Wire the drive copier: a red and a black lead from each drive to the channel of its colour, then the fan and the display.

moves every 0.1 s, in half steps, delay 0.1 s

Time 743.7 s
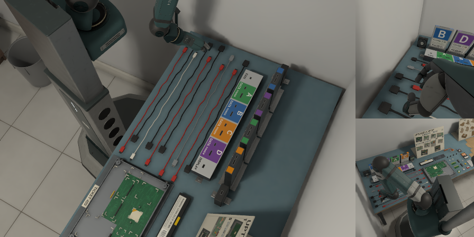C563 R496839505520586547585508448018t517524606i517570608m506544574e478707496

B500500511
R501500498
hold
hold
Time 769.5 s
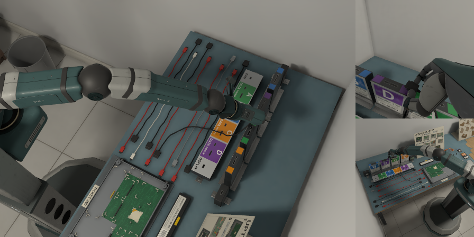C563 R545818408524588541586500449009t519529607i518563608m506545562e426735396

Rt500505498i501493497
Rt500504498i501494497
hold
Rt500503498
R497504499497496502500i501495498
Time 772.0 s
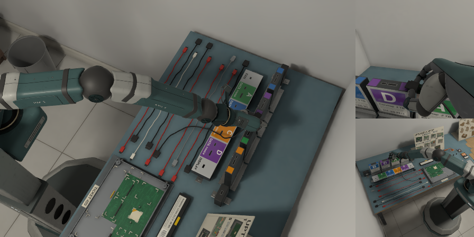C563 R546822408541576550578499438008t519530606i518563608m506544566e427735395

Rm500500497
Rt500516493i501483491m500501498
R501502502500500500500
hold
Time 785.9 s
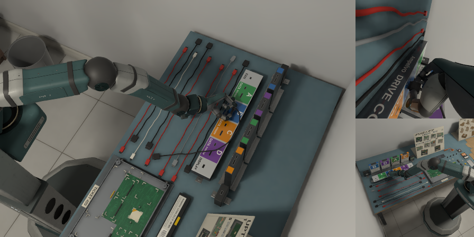C563 R528846425574553458550498586007t515531606i518562608m506545563e425745410

R497520499501500502500
hold
hold
R497516499t503514493i503485492
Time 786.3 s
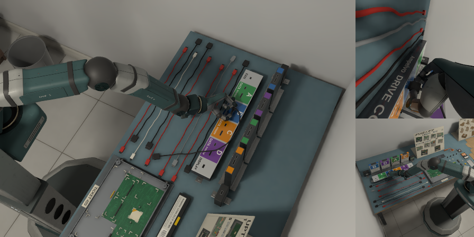C563 R528846425573554458551497586007t515531606i518562608m506545563e425745410

R497512499t501500500i500499500
R497506499t500498500i500501500
R497498499t500495501i500503500
R501482502t500495501
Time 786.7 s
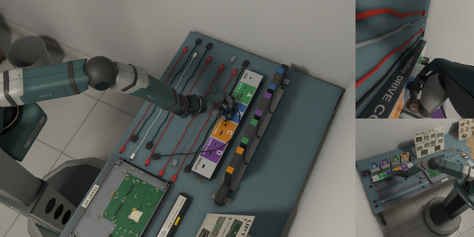C563 R527846425573554458551498586011t515529607i517565609m506545563e425744410

R504468502
R503474501t500499499i500502500
R502490499t501500499m500499504
Rt502501499i500501499m500498507
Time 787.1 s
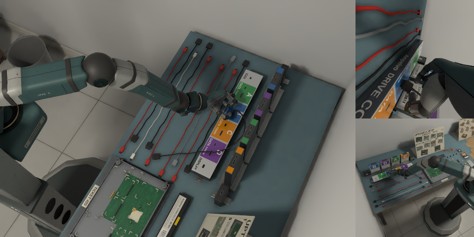C563 R528842425573554458551498586014t515526607i518567608m506545564e425740410

Rt503505500i501494499m500499511
Ri500494500
Ri500495500
Ri500495500m500500501
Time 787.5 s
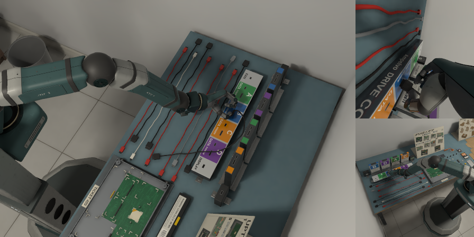C563 R528842425573554458551498586007t518531607i518562608m506544574e425740410

Rt500501500
Rt500502500
Rt500503500i500499500
Rt500500499i500498499
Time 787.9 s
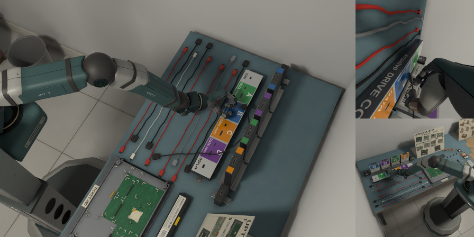C563 R528842425573554458551498586003t518533607i518559608m507543574e425740410

Rt500504497i501494497m500500498
Rt500501499i500498499m499500500
Rt501506498i501496498m500500498
Rt500500502i499504502m500500501
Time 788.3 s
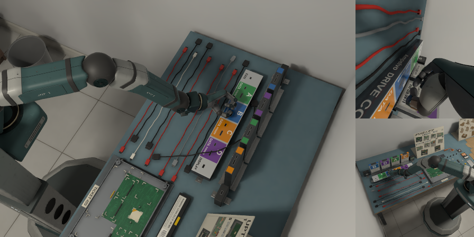C563 R528842425573554458551498586000t518536605i519555606m506543573e425740410

R500502500
R500506500
R500510500
R499510498
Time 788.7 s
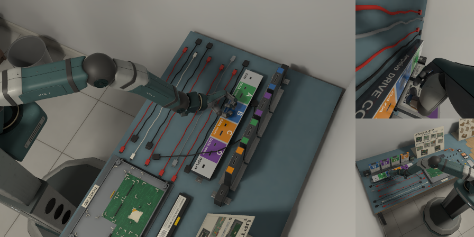C563 R528843425573554458551498586001t518535607i518559608m506543574e425741410

R499510498
R499512498
R499512498
R499510498
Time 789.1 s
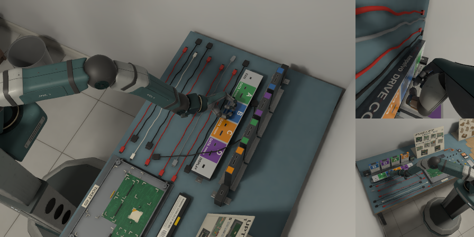C563 R528845425573554458551498586001t518535607i518559608m506543574e425743410

R500508500
R500508500
R500506500500500500500
hold
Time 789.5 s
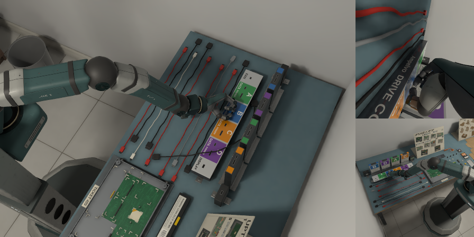C563 R528847425573554458551498586001t518535607i518559608m506543574e425745410

hold
Rt500494500i500506500
R500498500
R500496500
Ri499502500
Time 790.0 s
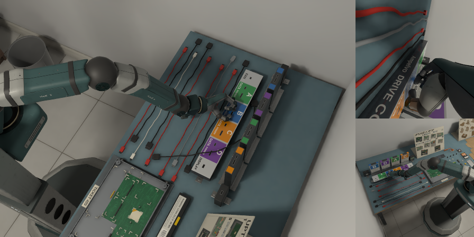C563 R528847425573554458551498586008t518530607i518564608m506543574e425745410

hold
hold
hold
R489490505t499494500i499505500
R479478511500498500500
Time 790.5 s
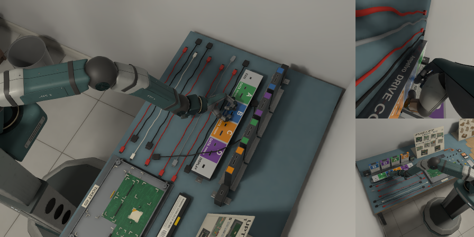C563 R527846425573554458551498586011t518529607i517566608m506543574e425743410

R471466518500496500500
R468458520501496502500
R469444522502496506500
R477434520500498512500
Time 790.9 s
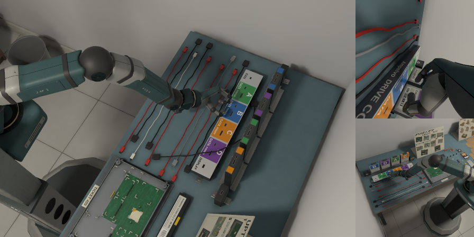C563 R521837430573555461548498587017t517524607i517570608m506543574e424731413

R508436505497500521500
R537442491492502529500
R548442479491504534500
R542442476492504531500
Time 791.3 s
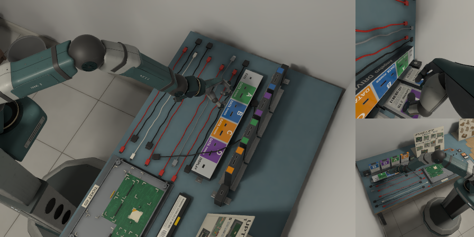C563 R525824428561566457549511587018t517524607i517570608m506543574e421720411

R524460485496502519500
hold
hold
R500500500500500500500
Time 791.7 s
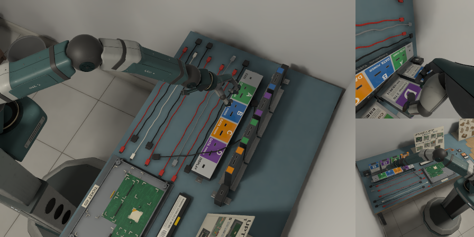C563 R528819426555570455548517586018t517524607i517570608m506543574e421719410

R497502495498500501500
R485516481489494509500
R472532468481490519500
R465538461479486523500
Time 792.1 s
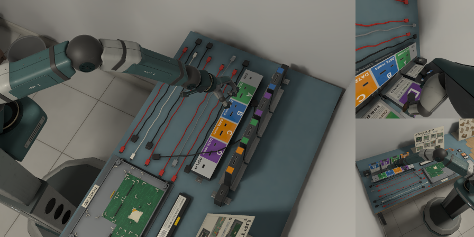C563 R525823423552571452543526586018t517524607i517570608m506543574e422719409

R464536459479484523500
R461534458479484523500
R460532459480484525500
R458530460483482525500
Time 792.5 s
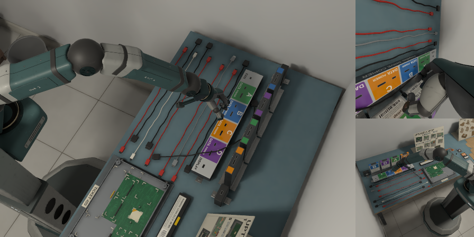C563 R517830414546571447527546585018t517524607i517570608m506543574e422720406

R456528461483482525500
R455526463484482527500
R455524463486480526500
R455522463487480525500
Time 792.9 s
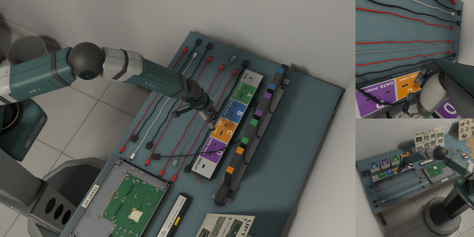C563 R507836406541573445505558581018t517524607i517570608m506543574e423720404

R454520465488480526500
R452518466489480528500
R451516467491480527500
R451516467494478528500
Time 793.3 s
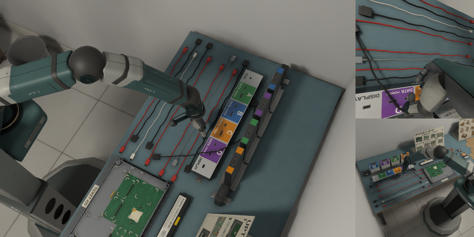C563 R496840399535576445481563575018t517524607i517570608m506543574e423721401

R454512472496480527500
R472506482496488517500
R490502492
hold
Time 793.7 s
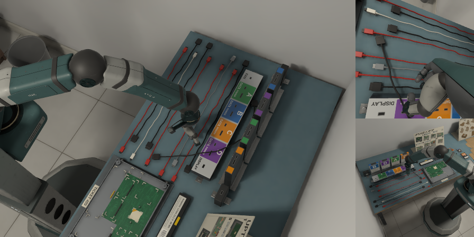C563 R490842395531579447466561571018t517524607i517570608m506543574e424721399

hold
R477500467499504513500
R452498433499506524500
R441494419499508529500
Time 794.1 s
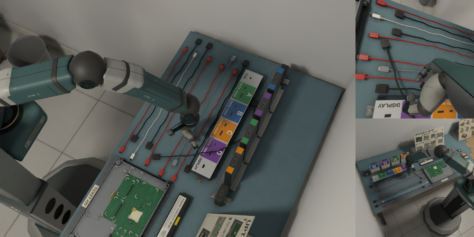C563 R485842388523581446462559572018t517524607i517570608m506543574e424721395

R438492421501510531500
R434490426502510532500
R433486429504510533500
R431482433506510532500
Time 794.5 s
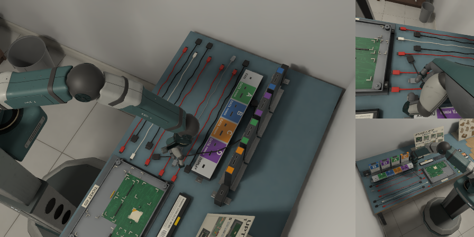C563 R470840371500584446455548575018t517524607i517570608m506543574e423720385

R433482440505510530500
R459488465504506521500
R486496490
hold
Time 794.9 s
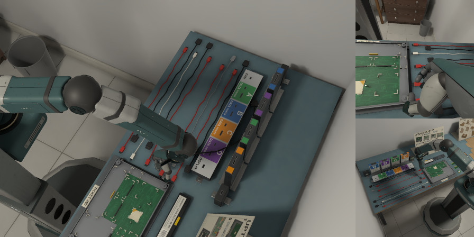C563 R460837363485585450452539579018t517524607i517570608m506543574e422721379

R500500504
hold
B505500497
B515500491
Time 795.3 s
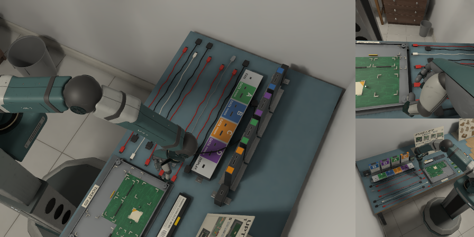C563 R460837363485585450452539579018t517524607i517570608m506543574e423721379

B527500485
B537499479
B546499474
B553499470
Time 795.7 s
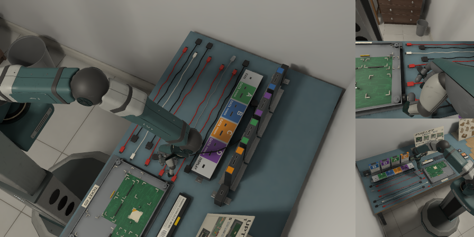C563 R465837369482585450457539582018t517524607i517570608m506543574e429721388

B560498467
R501500502 B564498462
B567498462
B569498462
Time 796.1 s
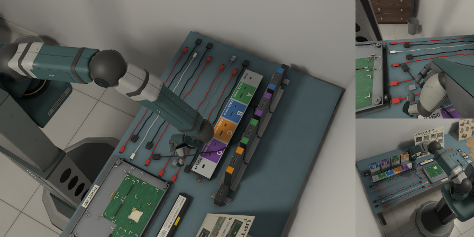C563 R475837380477585452466539586018t517524607i517570608m506543574e441721402

B569497461
R500500500 B566497463
B561498467
B555498471
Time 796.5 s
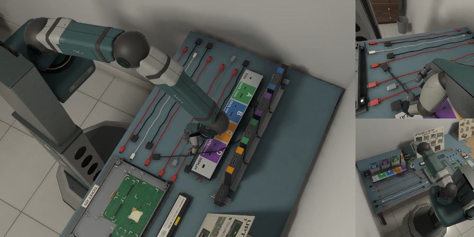C563 R487837390472585455476539589018t517524607i517570608m506543574e455721415

B547498474
B538499479
B528499486
R500500500 B518499490
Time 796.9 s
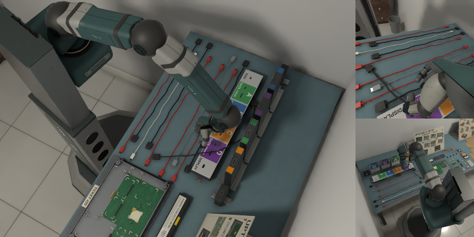C563 R495837395469585457482539590018t517524607i517570608m506543574e465721423

B508500496
hold
hold
hold
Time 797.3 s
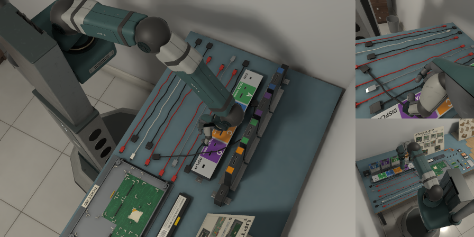C563 R496837396469585457482539590018t517524607i517570608m506543574e466721424

hold
R461514485509504512500 B500500500
R420528469519510522500
R404534464525512527500
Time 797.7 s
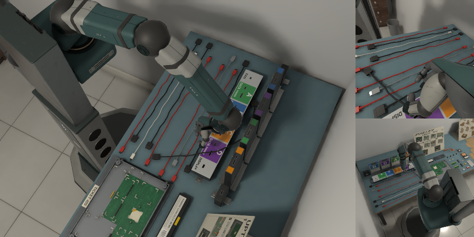C563 R488840393461585464482532593018t517524607i517570608m506543574e464725419

R405532473525512527500
R409526481525512524500
R417522487524512521500
R432516491521510519500
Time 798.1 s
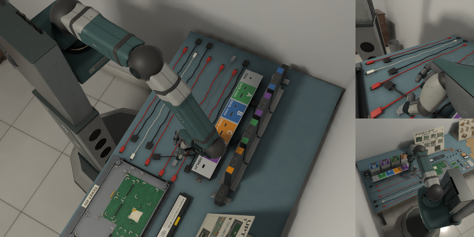C563 R467846389444581484487511599018t517524607i517570608m506543574e459736408

R446512494517508513500
R471506498510504507500
hold
hold
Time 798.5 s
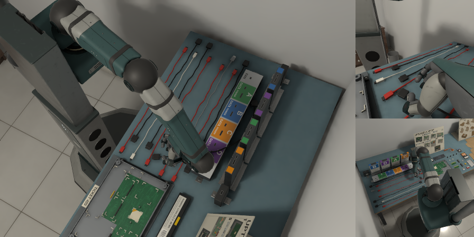C563 R460848388439579493490502600018t517524607i517570608m506543574e456741405

hold
R483526499500502497500
R467548497502504494500
R464550498502502494500
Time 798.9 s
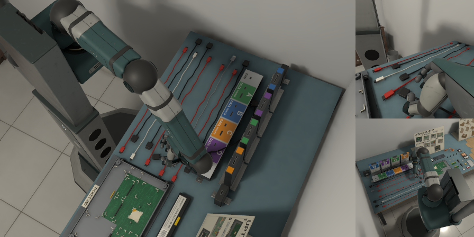C563 R456853388440580494492502600018t517524607i517570608m506543574e454744403

R474536498500502493500
R486520499
hold
hold
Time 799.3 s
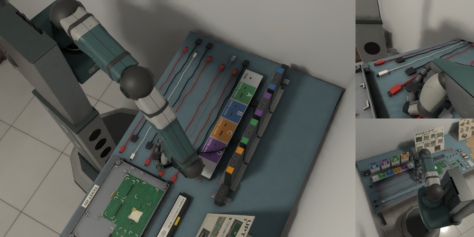C563 R453858388442581494493502600018t517524607i517570608m506543574e452746402

Rt501505500i501495500
hold
Ri501495500
Ri500495500
Rt499499500i500495500
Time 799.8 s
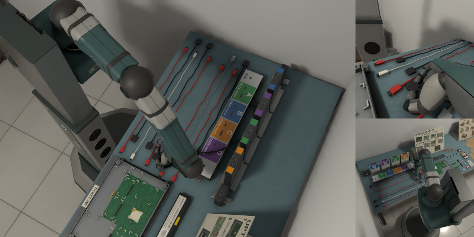C563 R453858388442581494493502600011t518528607i518565608m506543574e452746402

Rt499500499i500497499
Rt500505497i501494496m500500497
Rt501511495i502490494
Rt501512496i502489495m500500497
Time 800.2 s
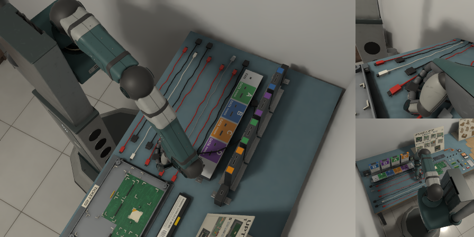C563 R453858388442581494493502600009t517528606i518563607m506543573e452746402

Rt501511496m500500497
Ri502488495m500500497
Ri502488494m500500497
Rt501511495m500500497
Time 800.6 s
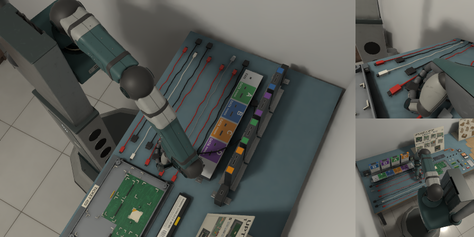C563 R453858388442581494493502600009t517529606i518563608m506544569e452746402

hold
Rm500500497
hold
hold
Rm500501498
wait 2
R502484501
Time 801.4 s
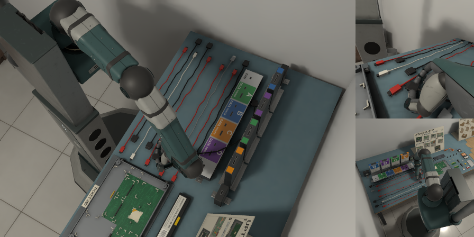C563 R453858388442581494493502600009t517529607i518563608m507544563e452746402

R504466501
R506446499
R504432498497502500500
R496430489487512500500
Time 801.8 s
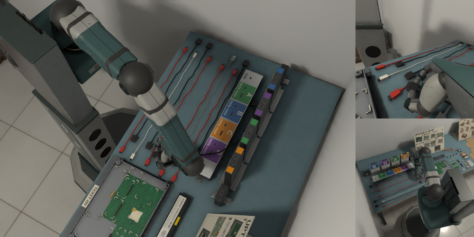C563 R454849388442581494492502600009t517530607i518563608m507545563e452735402

R486438482477520500500
R480448477474526501500
R477456477474528501500
R479464481474528501500
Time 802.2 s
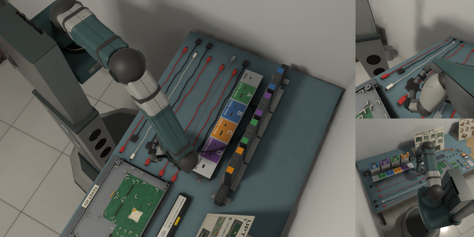C563 R451837384441580490507518598009t517530607i518563608m507545563e447720402

R481468485474526501500
R488472489474526501500
R496474489474528501500
R503480492474526501500
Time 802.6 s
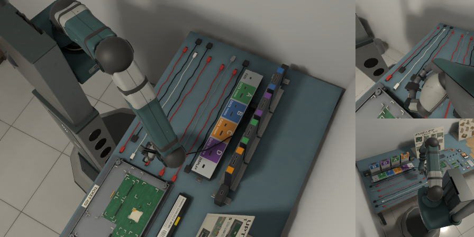C563 R447830380439578487527536589009t517530607i518563608m507545563e442709403

R511484496474526501500
R520486497474528501500
R526490499474528501500
R532492501476528499500
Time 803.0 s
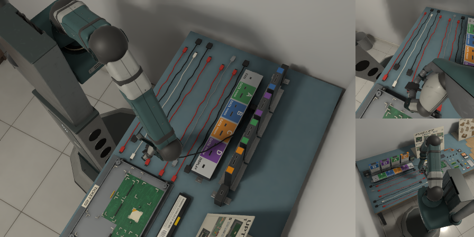C563 R450827379435575485543552574009t517530607i518563608m507545563e441703406

R536494502477528497500
R539492502478528496500
R540492503478528496500
R540492503478530493500
